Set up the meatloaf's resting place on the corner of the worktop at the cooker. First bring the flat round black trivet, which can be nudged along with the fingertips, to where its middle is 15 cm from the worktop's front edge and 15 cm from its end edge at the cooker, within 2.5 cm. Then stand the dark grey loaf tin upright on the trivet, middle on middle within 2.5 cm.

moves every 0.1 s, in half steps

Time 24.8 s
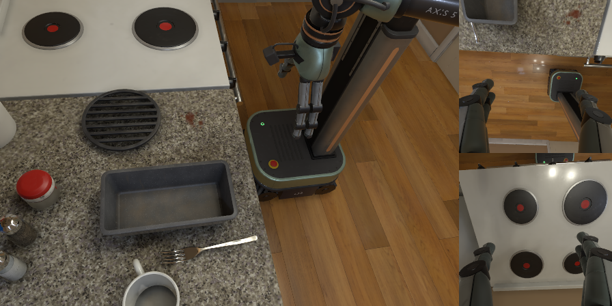C558 R449597504500600500517500401126t500425646i512574647m488574647e523565516 L545614350500600501482499598126t500575645i512426647m488426647e623548334

R503498504 L505496503
Lt500502499i500498499m500498499
Lt500510494i500490495m500490495
Lt500519488i500480489m500480489
Lt500523483i500476484m500476484
Lt500518485i500480486m500480486
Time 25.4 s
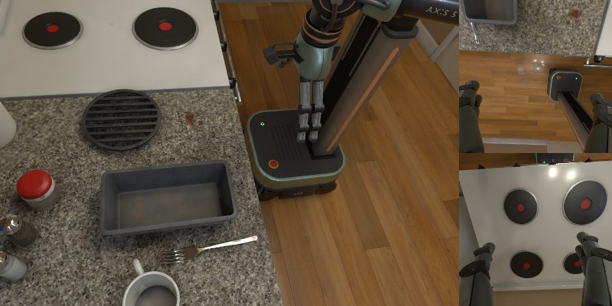C558 R449597504500600500517500401126t500425646i512574647m488574647e523565516 L545614350500600501482499598126t500595632i512406635m488406635e623548334

hold
hold
hold
hold
R504504502 L504502500
R504516502e498514499 L504514500e501526503
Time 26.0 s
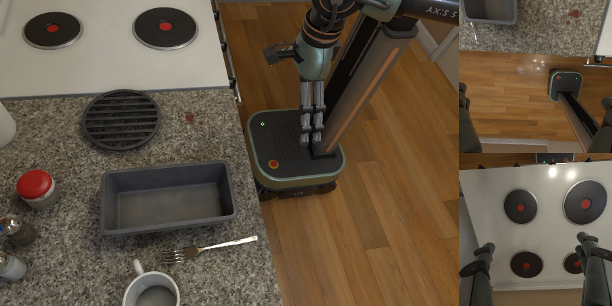C558 R449598504500600500517500401126t500425646i512574647m488574647e523566516 L545615350500600501482499598126t500602626i512398629m488398629e623548334

R504530502e498530499 L504530502e499540502
R501544503e498542499 L504544502e501558503
R501552503e500544500 L504552502e501572507
R501548503e500542500 L504546502e502564505
R504544502e500542500 L505542503e501554503
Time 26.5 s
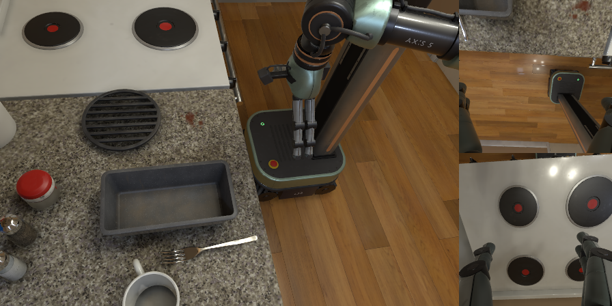C558 R449610503500600500517500401126t500425646i512574647m488574647e523576516 L545626350500600501482499598126t500602626i512398629m488398629e623561335

R503540504e498540499 L505538503e499550502
R504542502e500542500 L505540503e501552503
R503542504e498542499 L504542502e499552502
R504538502e497540501 L504536502e498542499
R503526504e496532500 L504524502e498524495
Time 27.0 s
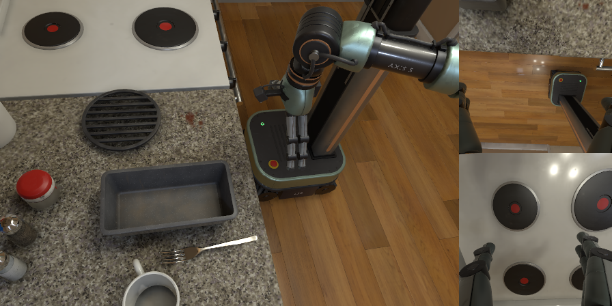C558 R449621504500600500517500401126t500425646i512574647m488574647e523588516 L545638350500600501482499598126t500602626i512398629m488398629e623572335

L504510502
hold
hold
R504502502 L506498501
hold
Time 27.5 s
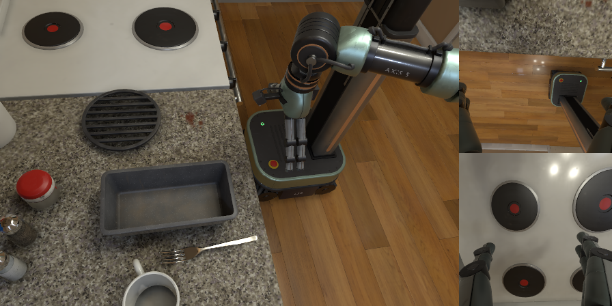C558 R449622504500600500517500401126t500425646i512574647m488574647e523590516 L545639350500600501482499598126t500602626i512398629m488398629e623573334

L502496501t500496504i500505503m500505503
L489492499500506504500t500488510i500513508m500513508
L474484497497512510500t500488511
L451476494496518516500t500488510i500512508m500512508
L430468494497522523500t500494505i500510507m500510507
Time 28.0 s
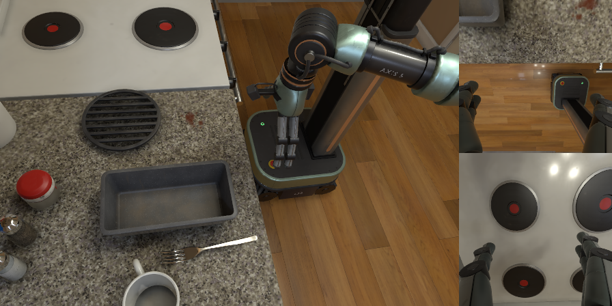C558 R449622503500600500517500401126t500425646i512574647m488574647e523590516 L539637349494600499490500600126t500590636i512410637m488410637e621581336

L413466496496522528500t500490505i500507503m500507503
L405468498498520529500t500496502i500504502m500504502
L399470502501520528500t500490505i500507503m500507503
L400474505501518528500t500481508i500515507m500515507
L398478508501514528500t500469509i500524508m500524508
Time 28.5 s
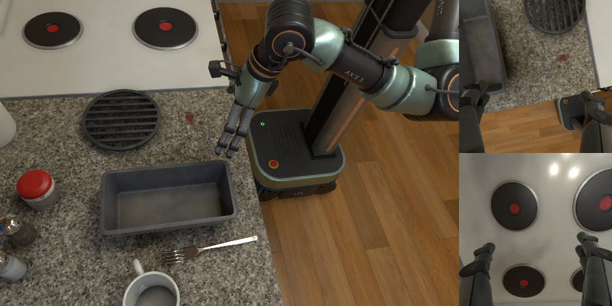C558 R449623503500600500517500401126t500425646i512574647m488574647e523590516 L515629348472596503508500600126t500580642i512419642m488419642e605600347

L401484510502512526500t500502499i500498499m500498499
L397488514504512527500t500517493i500488495m500488495
L398492515504510527500
L399498518504508527500i500492497m500492497
L398504520504506525500
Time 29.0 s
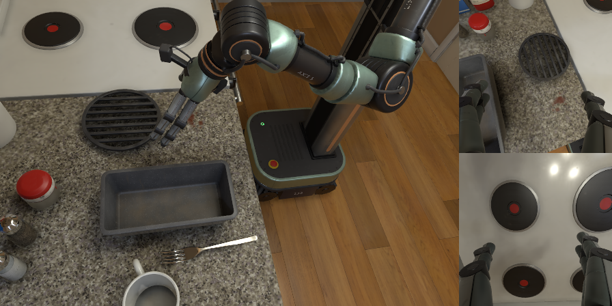C558 R449623504500600500517500401126t500425646i512574647m488574647e523591516 L484626351449586511520499598126t500582641i512419642m488419642e586608360

L402510522503506524500
L402516524503504524500
L403524527503502524500
L405532528503500524500
L413542530500496521500
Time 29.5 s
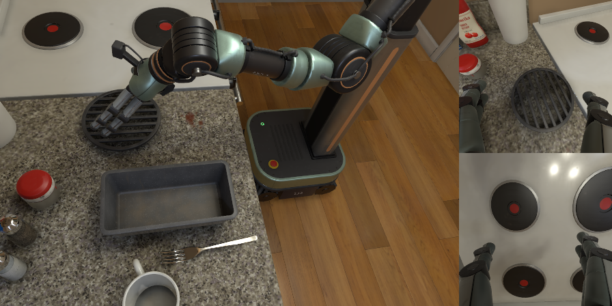C558 R449623504500600500517500401126t500425646i512574647m488574647e523591516 L457632358434573516524500597126t500583640i512417642m488417642e570609373

L418550533500494521500
L431558535498494520500
L443560533498492517500
L463550523496492511500
L481536515496494507500
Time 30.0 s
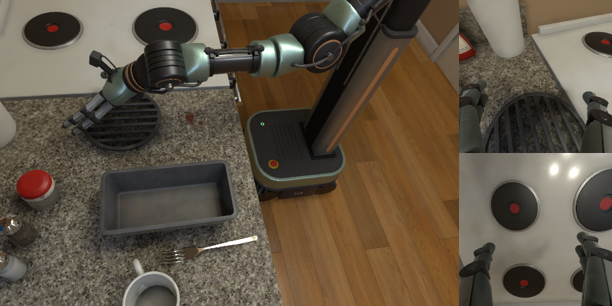C558 R449623504500600500517500401126t500425646i512574647m488574647e523591516 L439646367423563512519505598126t500583640i512417642m488417642e560607385

L494518506
L502506501
hold
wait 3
L504496500
L506496501
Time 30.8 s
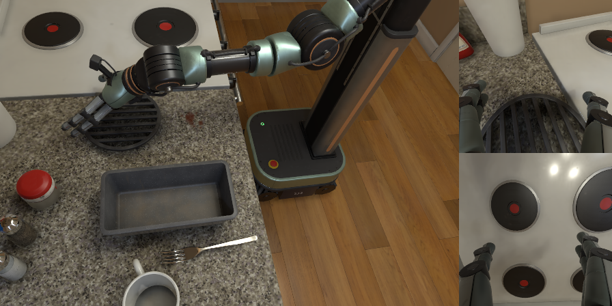C558 R449623504500600500517500401126t500425646i512574647m488574647e523591516 L437648367422562510518506598126t500583640i512417642m488417642e559607386

hold
hold
hold
L502498501
L502502501
L502506501
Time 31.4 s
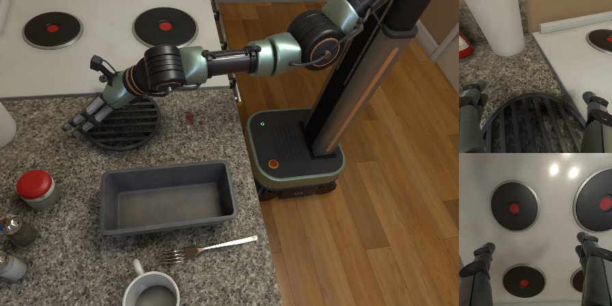C558 R449623504500600500517500401126t500425646i512574647m488574647e523591516 L438649367422562510518506598126t500583640i512417642m488417642e560607386

L502508501
L500508500
L500508500
L502508501
L502508501
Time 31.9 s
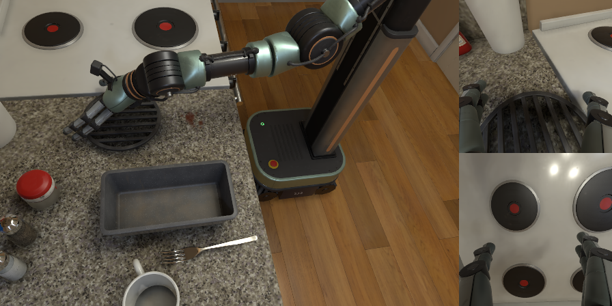C558 R449623504500600500517500401126t500425646i512574647m488574647e523591516 L437652367422562510518506598126t500583640i512417642m488417642e559606386

L502508501
L502508501
L504506502
L504506502
L504508502
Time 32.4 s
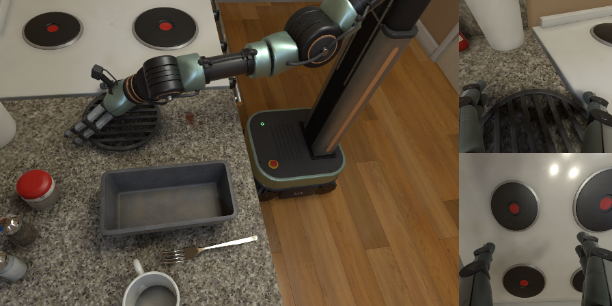C558 R449623504500600500517500401126t500425646i512574647m488574647e523591516 L437654367422562510518506598126t500583640i512417642m488417642e558605386

L504508502
L504508502
L504506502
L504508502
L504496502
